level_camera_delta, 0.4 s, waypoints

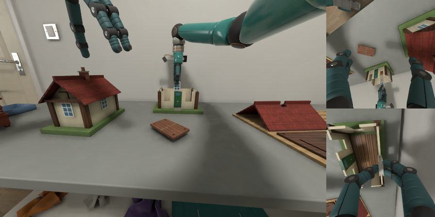R 79 45 634, 1 100 5, 9 -6 99, 6, tips 0 -11 146, 12 12 147, -12 12 146. L -137 -52 263, 14 97 21, -82 0 57, 126, tips 0 75 145, 12 -74 147, -12 -74 147. Base. Head -46 18. Camera 186, 0 31 95, 100 0 0

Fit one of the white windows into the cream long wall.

R500536500500500500494t500506497i500495498m500495498 L500500500 B499500500
